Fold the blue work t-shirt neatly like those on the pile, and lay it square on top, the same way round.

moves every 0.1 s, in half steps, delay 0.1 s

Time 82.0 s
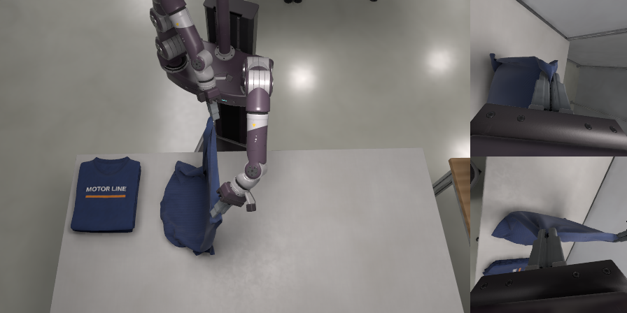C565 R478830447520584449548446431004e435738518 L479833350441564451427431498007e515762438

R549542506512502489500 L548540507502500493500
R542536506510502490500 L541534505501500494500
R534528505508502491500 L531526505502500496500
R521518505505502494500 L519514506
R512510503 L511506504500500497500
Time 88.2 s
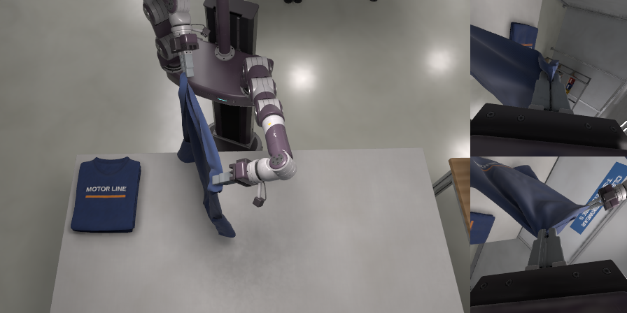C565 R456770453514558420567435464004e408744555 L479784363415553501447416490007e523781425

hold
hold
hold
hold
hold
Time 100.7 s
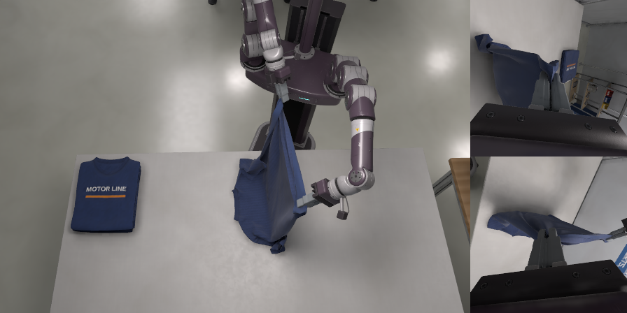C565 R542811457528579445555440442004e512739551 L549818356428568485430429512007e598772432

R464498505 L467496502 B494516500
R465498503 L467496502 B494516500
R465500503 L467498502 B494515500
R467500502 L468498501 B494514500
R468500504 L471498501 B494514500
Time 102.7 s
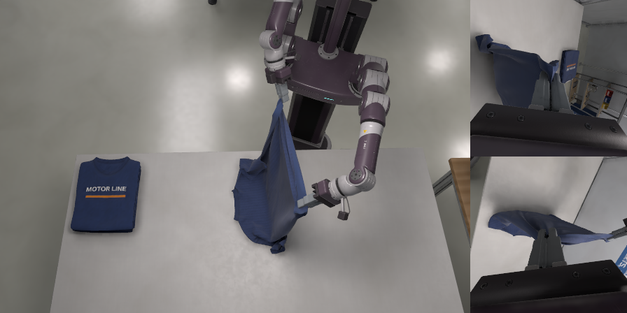C565 R542811457528579445555440442004e548739548 L550817356428568485431429512007e611779431

hold
R497498502 B499501500
L500498503
L500498503
hold
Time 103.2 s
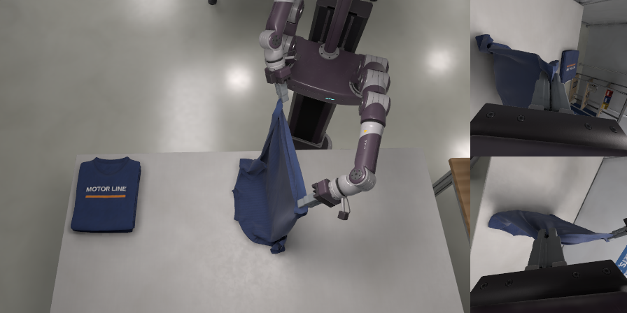C565 R542811457527579445555440442004e548739548 L550817356428568485431429512007e611779431

L500498503
hold
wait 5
R504502502 L504502502
R510508503502500499500 L510506503
R520516503503502498500 L518514504499500498500
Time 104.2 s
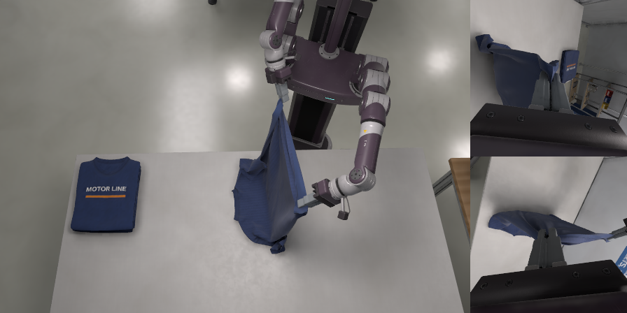C565 R542812457528579446555441441004e548739548 L550818356428568485431429512007e611779431

R530524503505502496500 L527522503496500495500
R540534503506504495500 L536532501495500494500
R547544503508504494500 L541540502494500495500
R550548503508504491500 L544544502494500495500
R551550505508506491500 L547544503495500494500
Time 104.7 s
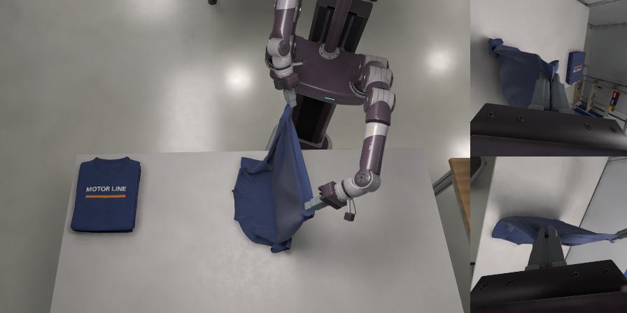C565 R551821457529581449551442437004e544738545 L558827356430570483428432514007e614776432

R550548503510506493500 L544544502495500494500
R550548503510504493500 L544544502495500494500
R550548503508504491500 L544544502495500494500
R548550504508506491500e502510452 L544546502495500494500e509500498
R548550504510506493500 L543546501495500494500
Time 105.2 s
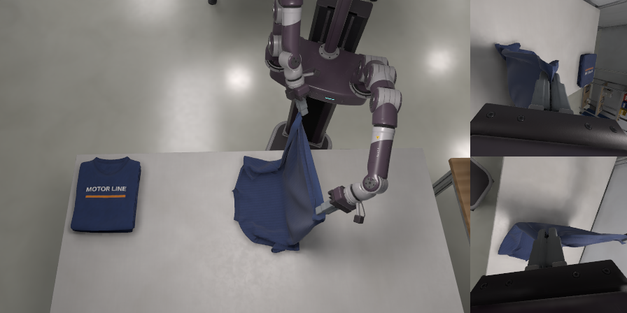C565 R566836456533583455543444429004e542738530 L571840356435573479424437517007e620775432

R548550504510504493500 L541546502495500494500
R547548503508504491500 L543544501495500494500
R547550503508504491500 L543546501495500494500
R548550504508502491500e522526449 L542546499495500494500
R546550506508502491500e524528448 L540546500497500492500e508510494
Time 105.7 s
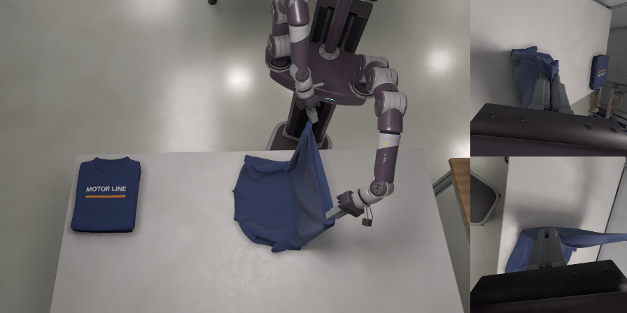C565 R577848456536584460537448424004e545743520 L581852355438575477422441519007e623777430

R547550503508504491500 L542546499497500492500
R547552503508504491500 L542546499495500494500
R545552504508502491500e530540456 L540548500495500494500
R545550504508502491500 L540546500495498494500
R544552502508504491500 L539548499497498492500
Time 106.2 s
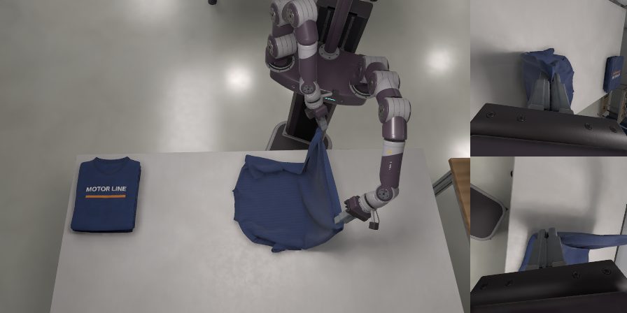C565 R590861455542584466532451419004e551752507 L592865355442578474418446521007e628781427

R544552502508504491500 L539548499497500492500
R544552502508504491500 L540546498494500492500
R544552502507504490500 L540546500494500492500
R542552504508504491500 L540546500497500492500
R542552504508504491500 L540546500497498492500
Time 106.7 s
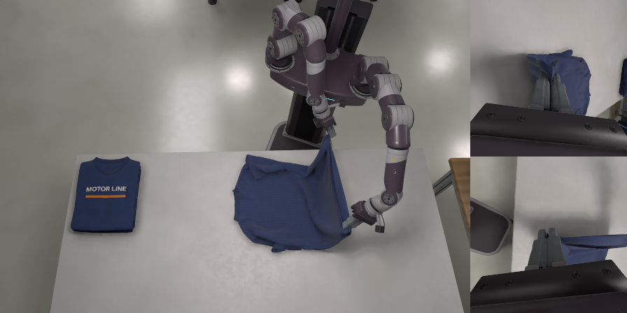C565 R602875454547583471525455414004e560763497 L603878354447580472415452523007e632788425

R542552504510504493500 L542548499495498494500
R542552504511504492500 L543548501495498494500
R542554504511506492500 L541546502498496494500
R540554503511506492500 L542546499498496494500
R540554503511506492500 L542546499497496492500
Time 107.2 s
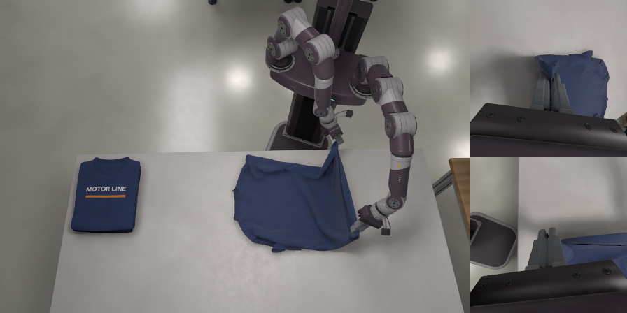C565 R615891454552582477519463409004e571779487 L616893353453583469412458522007e638798422

R540554503511504492500 L542548499497496492500
R541554505511504492500 L541548502497498492500
R540554503511506492500 L540548500495498494500
R538556504511506492500 L540550500495496494500
R538556504511506492500 L538552502497496492500
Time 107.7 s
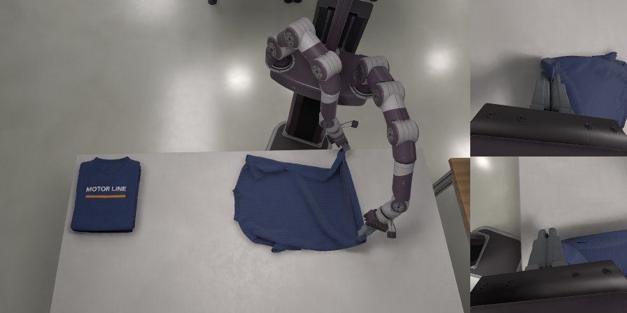C565 R626906453557581484513472405004e579794481 L627906353458584466409463521007e643809421

R537556503511504492500 L538552502497496492500
R537556503511502492500 L538552502498496494500
R535556504511502492500 L536554501498494494500
R534556505510502493500 L536554501497494492500
R528548504508502494500 L530546500497496492500e507560517
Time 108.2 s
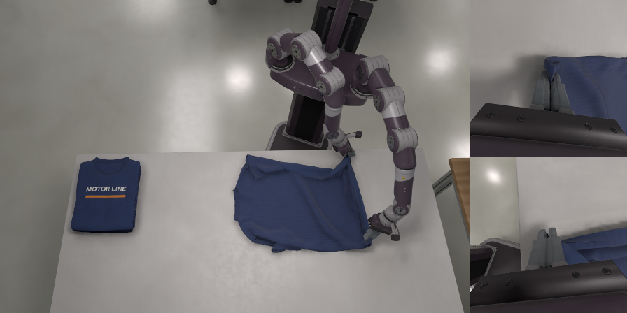C565 R636921453562578490509481402004e585811477 L637921352464586463407469517007e647822421

R521538505506502495500 L523536501
R514524505505502496500 L514522502498498497500
R509516506 L510514503498498497500
R502508506502500499500
hold
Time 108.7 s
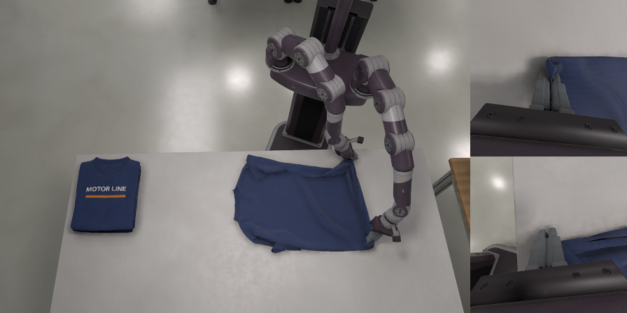C565 R640927453564577492508484402004e587818476 L641928352467587462406471517007e648830423

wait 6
R496500505
R495498506503500500510
hold
hold
hold
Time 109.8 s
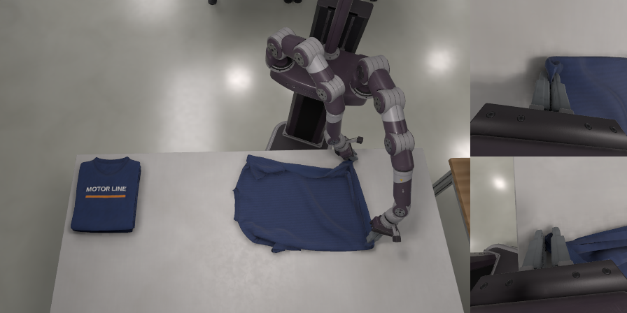C565 R639927454564577493508485401014e586818476 L641928352467586462406471516007e648830423

hold
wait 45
R498498501500500500518
hold
hold
hold
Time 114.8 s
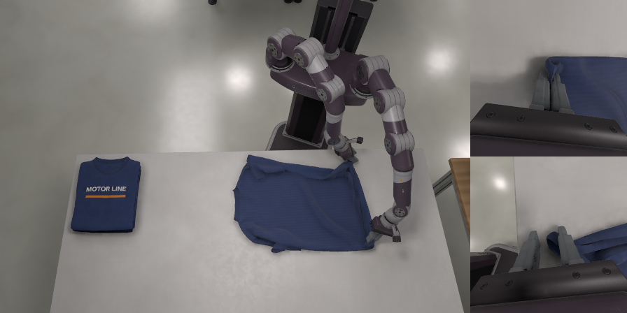C565 R639927454564577493508485401032e586818476 L641928352467586462406471516007e648830423

R500498503499500498510
R498498504
R497494502
R495488504
R492482503
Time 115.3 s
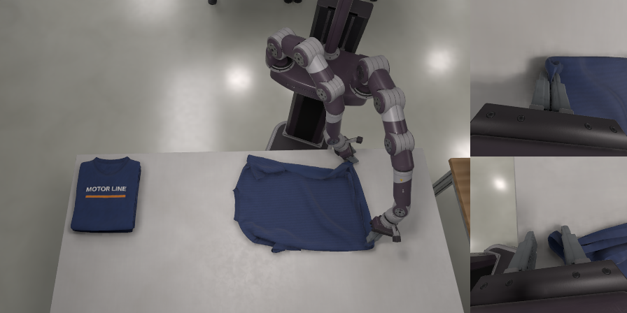C565 R639926454564576493508485401042e586818476 L641928352467586462406471516007e648830423

R488466504
R482450503500500500504
R478440504
R472442506498498501500
R473460507494486505500
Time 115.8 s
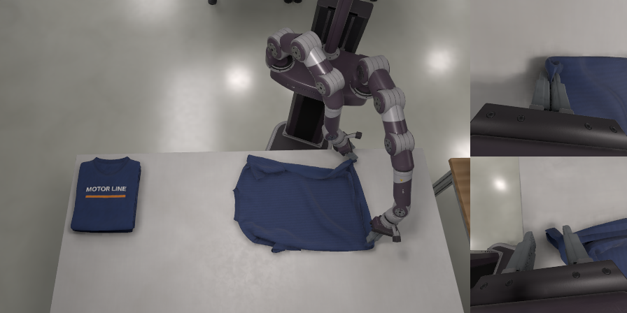C565 R635915454564576493507484402046e583808476 L641928352467586462406471517007e648830423

R473480507489476508500
R475488506486470508500
R475488506486468508500
R475490506486470508500
R478490507484470509500
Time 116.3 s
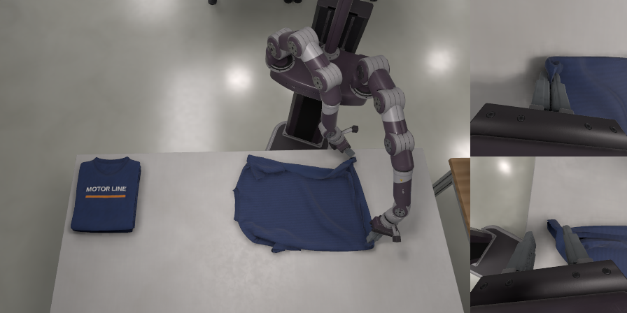C565 R628910455560580498531474408046e579800476 L641928352467586462406471516007e648830423

R479492508484470509500
R479492505484470509500
R479492505487470509500
R479492505487468509503
R479494505484470509500
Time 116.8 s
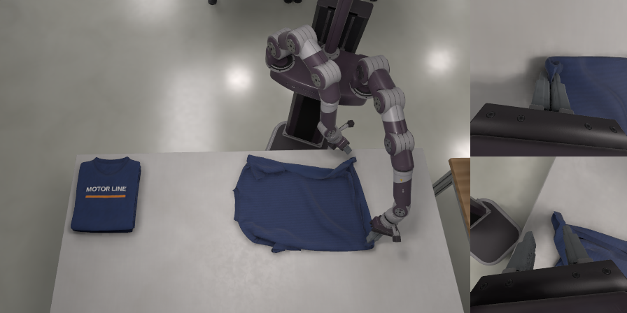C565 R622908456553585502556466425046e577796476 L641928352467586462406471516007e648830423

R479494505484470509500
R480494507484470509500
R481494504484470509500
R481496504486470508500
R481494504486470508500
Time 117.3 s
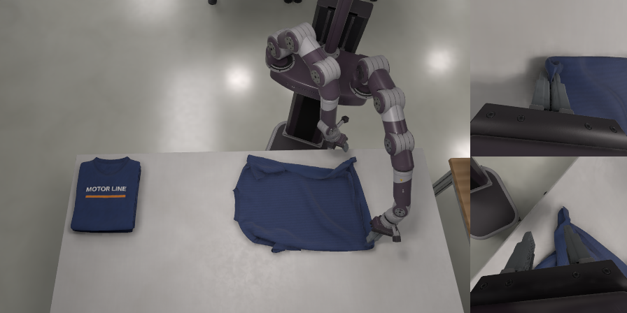C565 R617907457546589503577462449049e576792477 L641928352467586462406471516007e648830423

R481494504484470509500
R479496505484470509500
R479496505484470509500
R479496505486470511500
R479496505486470511500
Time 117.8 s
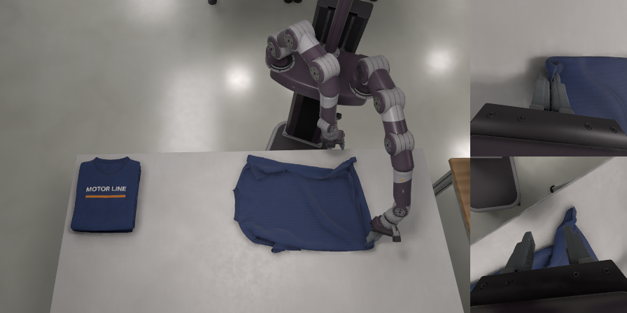C565 R612906458537593501591464481049e575789479 L641928352467586462406471516007e648830423

R478496504484470509500
R476498505486470508500
R476498505486470508500
R475498506484470509500
R475496503484470509500
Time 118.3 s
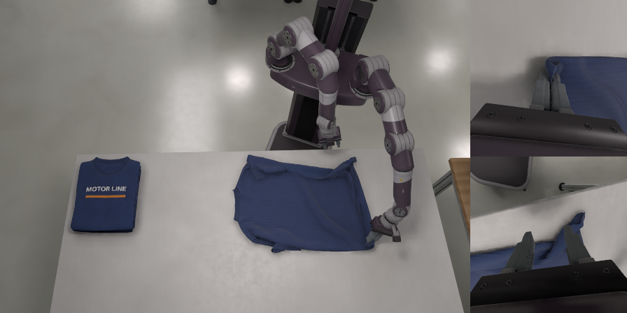C565 R606906458531595498595470508049e574788481 L641928352467586462406471516007e648830423

R474498505484470509500
R472498506484470509500
R471498504486470511500
R469498505486470511503
R468500507484470509500
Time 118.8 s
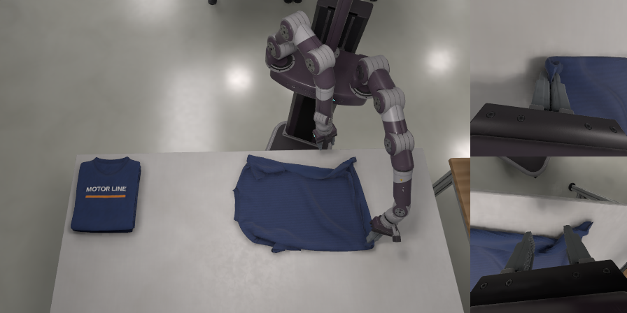C565 R599906458524597492590481538049e571786485 L641928352467586462406471516007e648830423

R468498507486472508500
R465498506489478508500
R462498508493488510500
R454500509500508510500
R448502511509524508500
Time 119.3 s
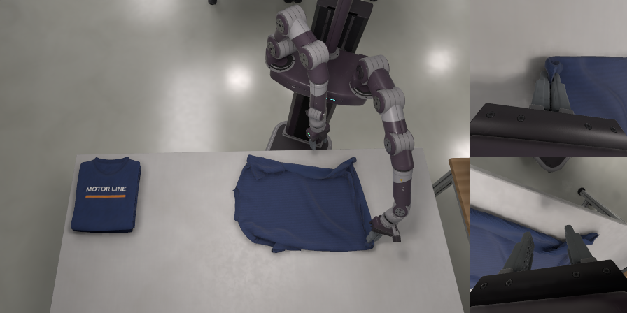C565 R590906459518597486583493555052e566786490 L641928352467586462406471516007e648830423

R442504513512532509500
R436504515512532509503
R430504517512532509500
R426504517512534509500
R424506519512534509500
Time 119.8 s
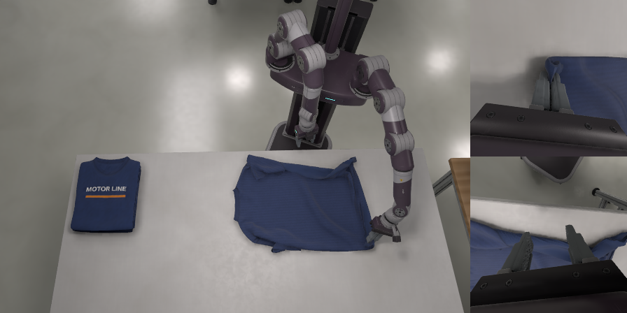C565 R572907462507599493596495527055e561782482 L641928352467586462406471516007e648830423

R424506519512532509500
R435504516510528507500
R448504514508522507500
R464502512505514506500
R477502509504510505500
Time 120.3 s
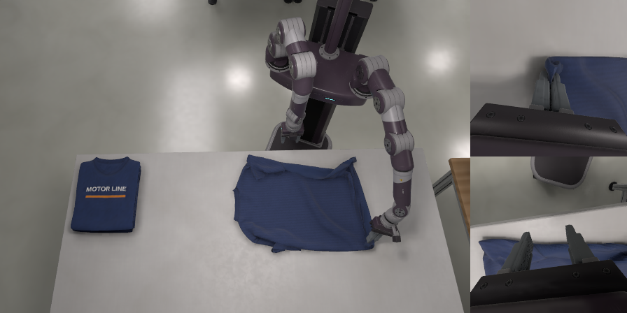C565 R557908465501600500600499505055e554782474 L641928352467586462406472516007e648830423

R489500506
hold
hold
hold
L497498502
L495498504 B501500502
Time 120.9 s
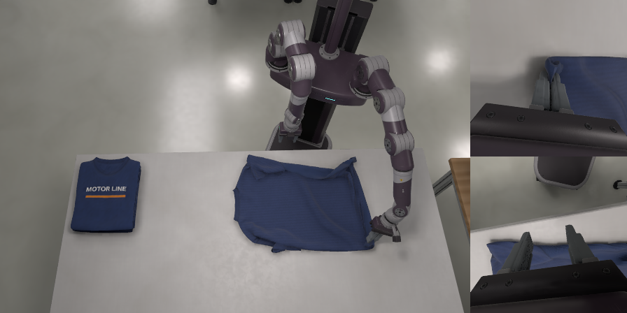C565 R555908466500600501600500502055e553782473 L641928352467586462406471516007e648830423

L491498504 B503500504
L486498505500502500500 B505500507
L482498506500504500500 B506499509
L479496508500506500500 B508499511
L474496512500506500500 B509499512
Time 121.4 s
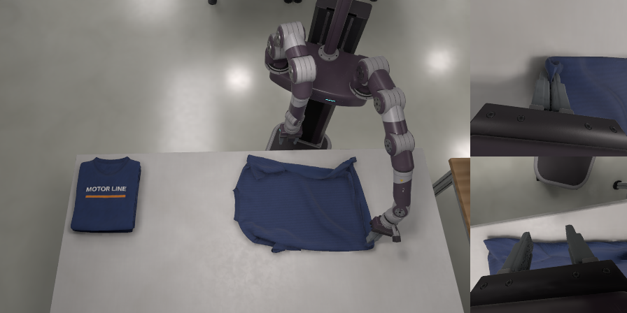C565 R556908463500600501600500505055e554782471 L641928352467586462406471516007e648829423

L469498513500506500500 B510499514
L468498514500506500500 B512499516
L466496515500508500500 B513499518
L462498513500508500500 B514499520
L461498514500510500500 B515499521
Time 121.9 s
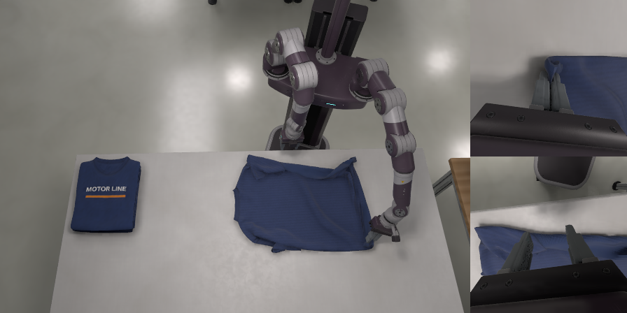C565 R558908454499600501599500511055e555782461 L640928352467587462406471516007e648826420

L457496516500510500500 B516499521
L456496518500510500500 B516499522
L456498518500510500500 B516499523
L455496516500510500500 B517499524
L454498519500510500500 B517499524
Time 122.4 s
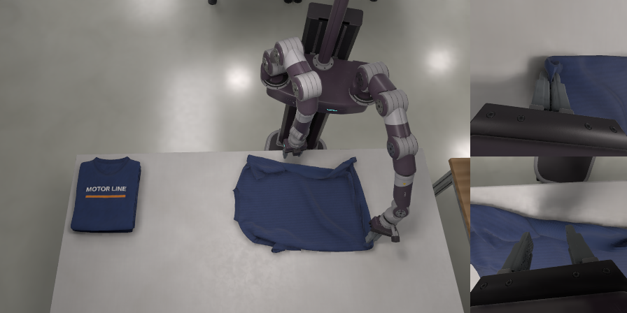C565 R560908445499600501598500519055e557782453 L640928352467587462406472517007e648824417

L453498517500510500500 B517498524
L453498517500510500500 B517498524
L454496519500510500500 B517499523
L456496518500510500500 B516499523
L457498516500508500500 B515499522
